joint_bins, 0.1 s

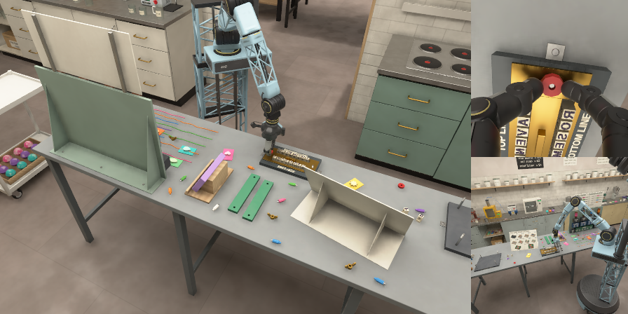R joints 12 48 17 108 -25 29 -119, 685 26 49, -2 2 -100, -78 63 3, 20, tips 0 -19 175, 30 126 156, 0 24 178, -30 126 156. Torso joints 632. Base. Camera 1905 -542 1192, -71 23 -66, 31 95 -1

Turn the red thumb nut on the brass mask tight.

121 127 119 129 142 125 158 9 128 128 128 128 128 128 128 128 128 128 128 128 128 128 128 128
